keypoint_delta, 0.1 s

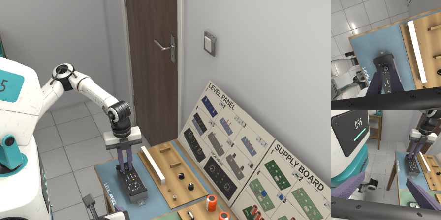R -226 877 705, -30 61 73, 93 0 38, 128. L -171 994 1033, 1 100 0, 96 0 27, 18. Camera 1056, -1 58 82, 100 2 0

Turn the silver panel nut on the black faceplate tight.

R500500500 L500500500483500496517500505
